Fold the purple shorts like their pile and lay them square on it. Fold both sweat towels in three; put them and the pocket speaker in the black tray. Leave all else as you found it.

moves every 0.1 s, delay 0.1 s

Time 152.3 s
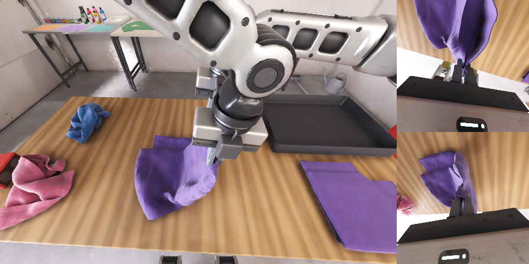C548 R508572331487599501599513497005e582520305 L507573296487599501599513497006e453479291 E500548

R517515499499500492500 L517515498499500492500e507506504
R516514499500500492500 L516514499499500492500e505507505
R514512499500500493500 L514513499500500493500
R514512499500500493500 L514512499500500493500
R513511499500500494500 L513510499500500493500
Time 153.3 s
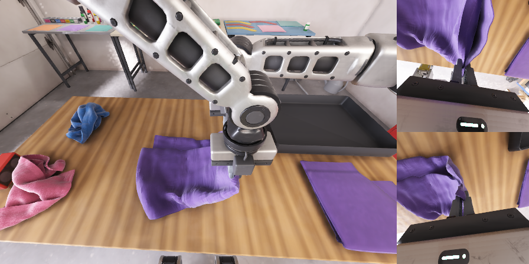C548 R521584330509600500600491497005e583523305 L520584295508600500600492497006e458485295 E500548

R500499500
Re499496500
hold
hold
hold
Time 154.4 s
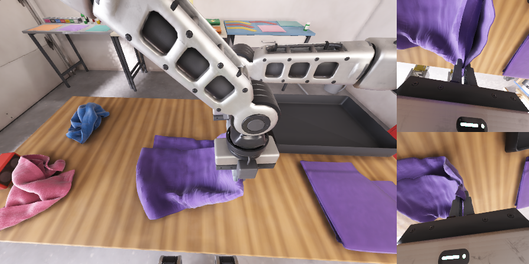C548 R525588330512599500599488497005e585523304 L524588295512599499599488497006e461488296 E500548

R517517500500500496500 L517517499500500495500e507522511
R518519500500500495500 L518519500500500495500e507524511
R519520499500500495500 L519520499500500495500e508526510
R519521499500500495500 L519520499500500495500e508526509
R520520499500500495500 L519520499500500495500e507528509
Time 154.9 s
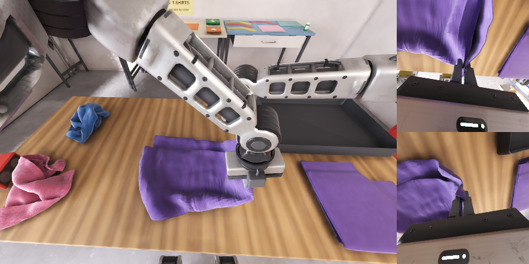C548 R534598330519598499598481497005e588527303 L533598294520598499598480497006e465499301 E500548

R520521500500500495500 L520521499500500495500e507530508
R520522499500500495500 L520522499500500495500e506531507
R519521500500500495500 L519521499500500495500e507531505
R519520500500500495500 L518520499500500495500e505531504
R518519499500500496500 L518519499500500495500e504532503
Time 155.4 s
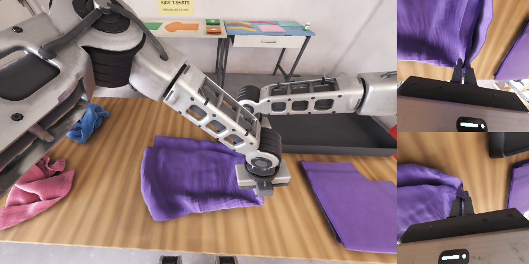C548 R545610330528596499596472497005e591531302 L543610294528596499596472498006e469515305 E500548

R517518499500500496500 L518518499500500495500e503533502
R515517500500500496500 L516517499500500496500e503530501
R514516500500500496500 L514516500500500496500e502529499
R513514500500500497500 L513514500500500496500e499529499
R511514499500500498500 L512513499500500497500e499526498
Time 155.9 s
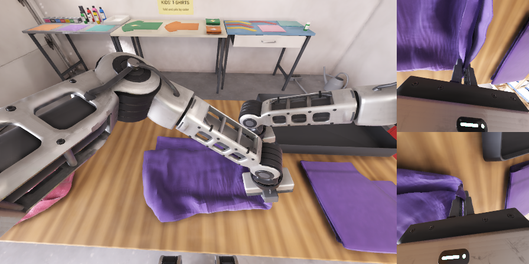C548 R553619329535594499594465497005e592536300 L552620294535594499594465497006e470533306 E500548

R510512500500500498500 L510512499500500498500e501523497
R509509500500500498500 L509508500500500498500e500517497
L505505500500500498500
R502502500
hold
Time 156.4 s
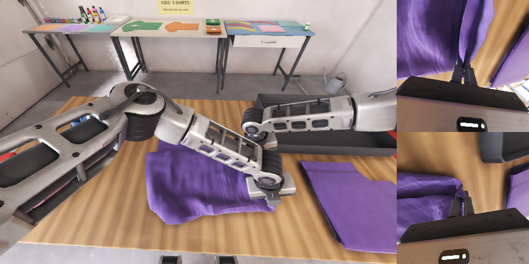C548 R557624329537593499593463497005e593537300 L556624294538593499593462498006e471542304 E500548

hold
L501500500500500500503
L501500500500500501514e499506499
Le498509499
L500500501500500501513
L500499501500500502500e498505499
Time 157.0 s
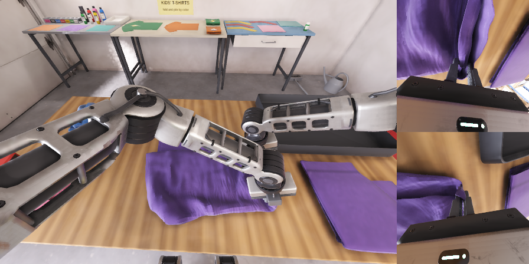C548 R557624329537593499593463497005e593537300 L556624293537593499593463497020e470544304 E500548

L500498500500500502511e498506499
L499498500e498507499
L499497500501500501500e500506499
L499492500501500502500e499502500
L498488500e499500501
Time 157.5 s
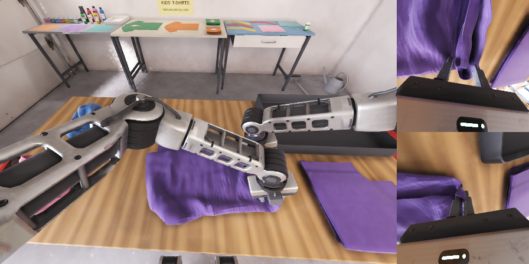C548 R557624329537593499593463497005e593538300 L556623294534594499594466497044e470547304 E500548

L497482501500500502500
L496478501
L495476501500500502500
L493478501500500502500
L491482501500500503500
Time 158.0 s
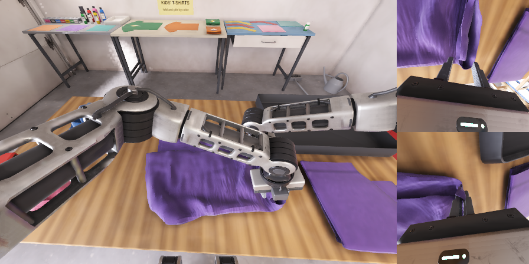C548 R557624329537593499593463497005e593538300 L554613294531595499595469497044e468544305 E500548

L489487502500500503500
L482490504500500504500
L473492505500500505500e482488507
L464493506500500505500e473486509
L457494508500500505500e465487509
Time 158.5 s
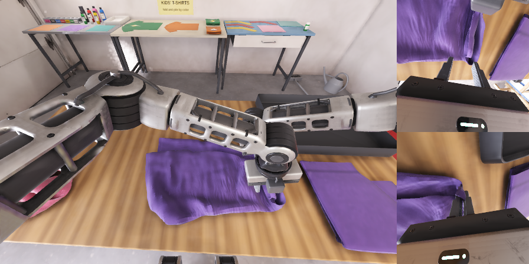C548 R557624329537593499593463497005e592538300 L546606296525597500597475497044e462538308 E500548

L451494510500500505500e461490507
L447494511500500505500e457490505
L445496512500500505500e454488503
Re499500501 L445497514500500505500
L448497515500500505500
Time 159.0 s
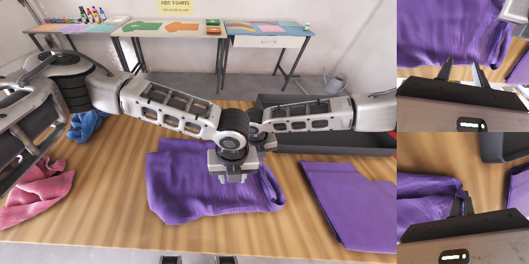C548 R557623329537593499593463497005e593537300 L520602301517599500599483497044e441531311 E500548

L451498515500500505500
L455501516499500504500
L458501517499500503500
L460501517500500503500
L462501517501500503500
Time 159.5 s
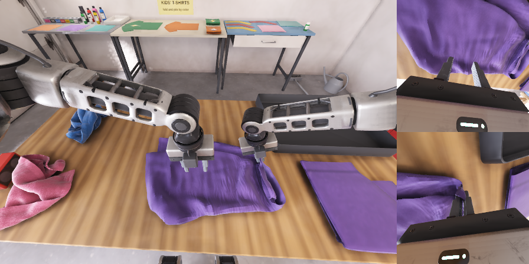C548 R557624329537593499593463497005e592537300 L494602309510599499599490497044e419528307 E500548

L463503517
L463503517500500502500
L465504517500500503500e478498488
L466504517e480496488
L468504517500500502500
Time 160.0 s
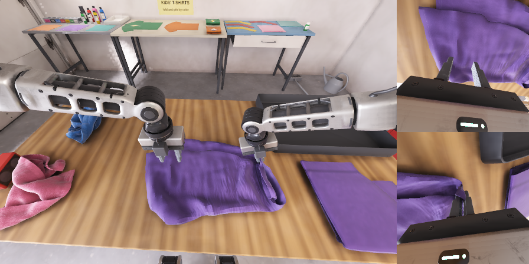C548 R557623329537593499593463497005e593537300 L474603318506600500600494497044e404527301 E500548

L469505517500500502500
L471506516500500502500
L472505516500500502500
L474505515
L476505515500500501500
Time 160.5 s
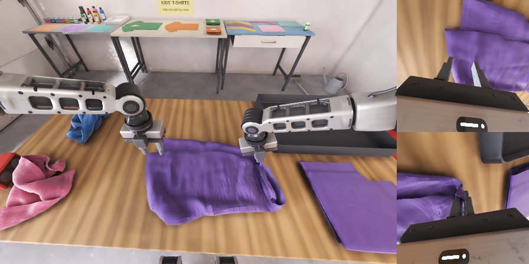C548 R557624329537593499593463497005e592537300 L458606327503600500600497497044e396528295 E500548

L478505515500500502500
L479505514
L481505512
L484505511501500501500
L491503507e499498500
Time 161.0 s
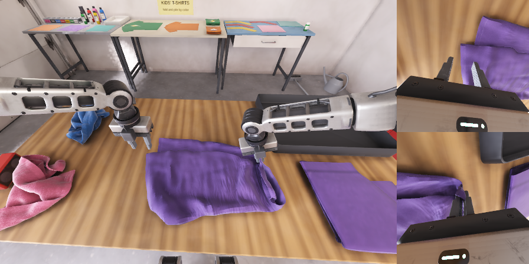C548 R557624329537593499593463497005e592537300 L446609334501600500600499497044e393529292 E500548

hold
hold
L500500500
hold
L500500500500499500500
L502502499500498500500
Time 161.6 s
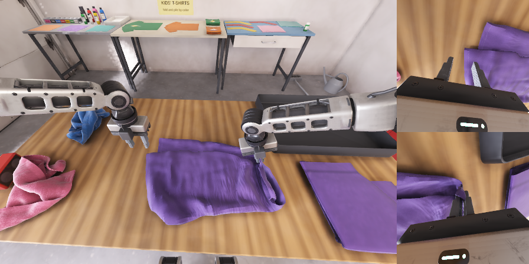C548 R557624329537593499593463497005e592537300 L444610336500600500600500496044e392529292 E500548

L503504499500497500500
L504505498500496500500
L504504499500496500497
L504504499499496500500
L503505499499496500500
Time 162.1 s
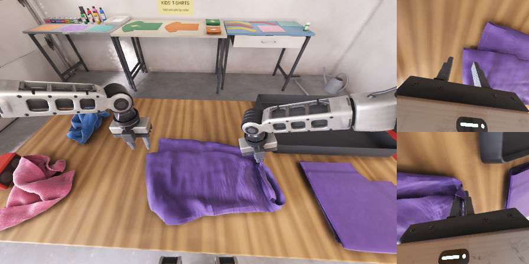C548 R557624329537593499593463497005e592537300 L445612335500600500600500502041e393530293 E500548

L503505498500496500500
L503505498500496500500
L503505499500496500500
L502505499500496500500
L501505499500496500500
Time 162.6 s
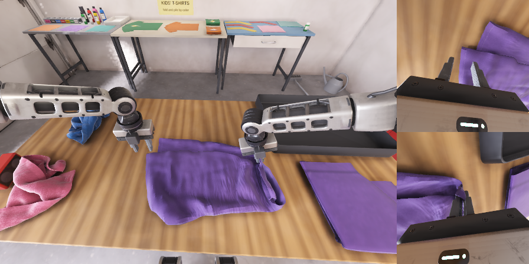C548 R557624329537593499593463497005e592537300 L447614334500600500600500510041e395532294 E500548

L501506499500495500500
L502506500500495500500
L502506500500496500500
L502505500500497500500
L501505499500498500500
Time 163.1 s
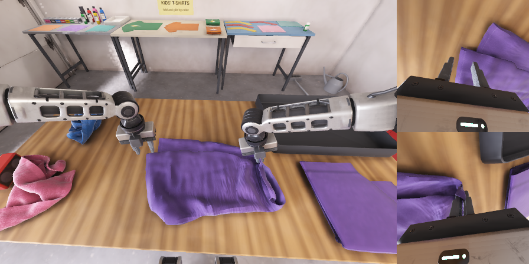C548 R557624329537593499593463497005e592537300 L448617334500600500598500518041e395533294 E500548

L500506500500498500500
L500506500
L500506500500499500500
L500506500
L500506500
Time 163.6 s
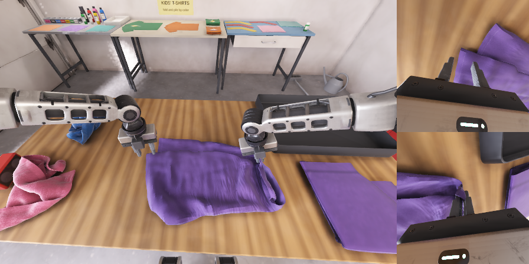C548 R557624329537593499593463497005e592537300 L448620334500600499598500521041e396535295 E500548

L500506500
L500506500
L500506500
L500506499e502499502
L500506499
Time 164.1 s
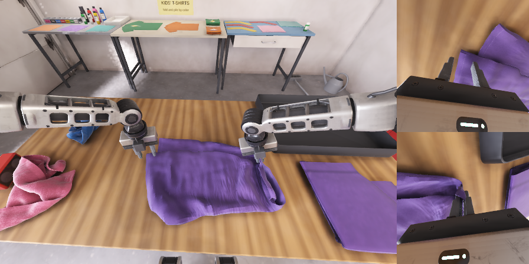C548 R557624329537593499593463497005e592537300 L448624334500600500598500521041e397537295 E500548

L500505500
L500505501
L500505500
L500505500
L500505500
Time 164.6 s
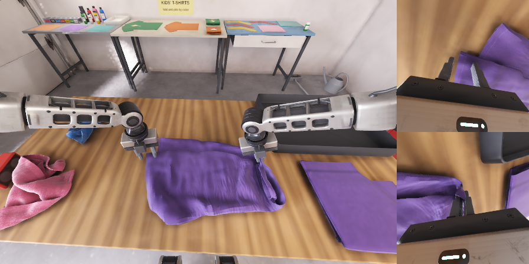C548 R557624329537593499593463497005e592537300 L448626334500600500598500521041e398536296 E500548

L500505500
L500505500
L500505500
L500505500
L500500500
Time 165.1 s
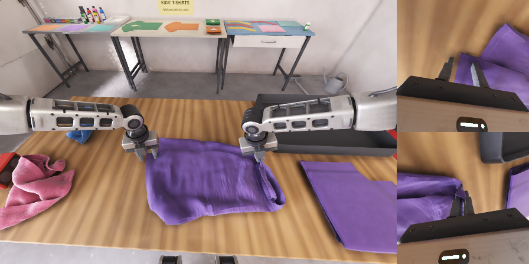C548 R557624329537593499593463497005e592537300 L448628334500600500598500521041e398538296 E500548

hold
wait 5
L499501500
L499502500
hold
L500502500
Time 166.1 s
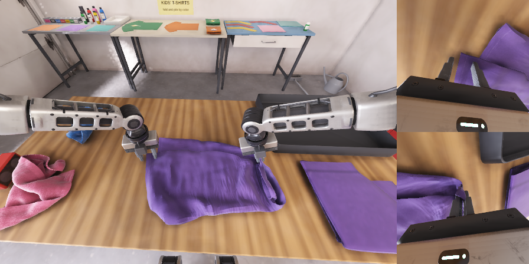C548 R557624329537593499593463497005e592537300 L448628334500600500598500521041e398538296 E500548

L500503500
L500503500500500500493
L500502500
L501502500500500500492
L502502500
L503502500500500501494
L504502501
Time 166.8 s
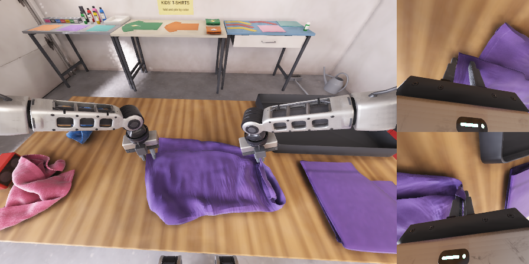C548 R557624329537593499593463497005e592537300 L449628334501600500598499521029e398538296 E500548

L503502501500500500494
L503503501500499500500
L503503500500499500495
L504503500
L503503500499500500496
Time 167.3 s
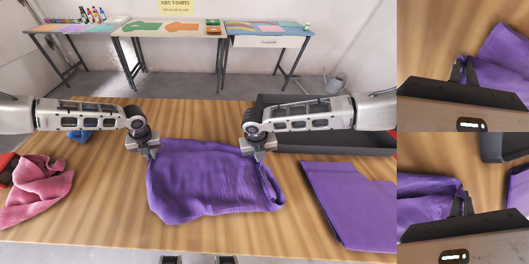C548 R557624329537593499593463497005e592537300 L450629335500600500598500522012e400539297 E500548

L503503501
L503502501500500500495
hold
L501503500
hold
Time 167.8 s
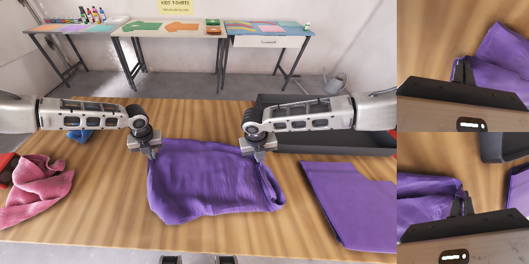C548 R557624329537593499593463497005e592537300 L452628335500600500598500522002e401539298 E500548

hold
L500502500
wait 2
L499496500
L499492501500501500500
L498487502
L499484502500501500500
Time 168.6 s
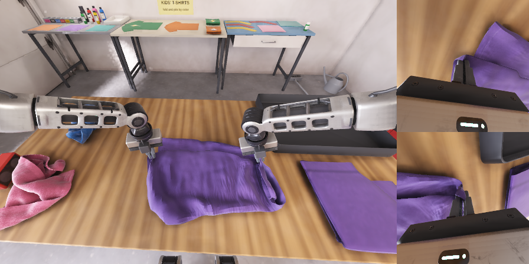C548 R557624329537593499593463497005e592537300 L452626335500600500598500521002e400538297 E500548

L499482503500501500500
L500482504
R500500500 L501481506500502501500
L504480508500503501500
L508480513500503500500
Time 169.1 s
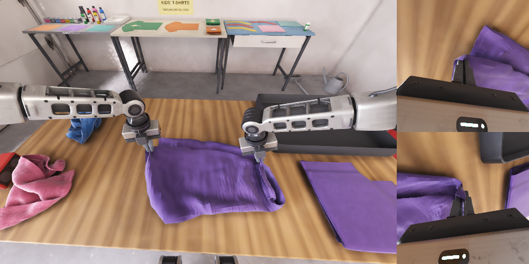C548 R557624329537593499593463497005e592537300 L452617337500600500598500518002e399534297 E500548

L511480518500503500500
L513482521500503500500e516491511
L513486522500503500500
L510493520500503500500
L507500517500503500500
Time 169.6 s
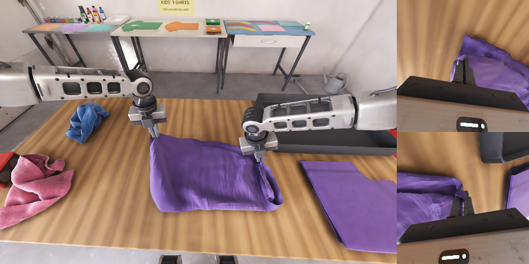C548 R557623329537593499593463497005e592537300 L458607347500600500599500513002e405529301 E500548

L505505514500503500500
L505508513
L504510512501502500500
L503512510501502500500
L502512508500502500500
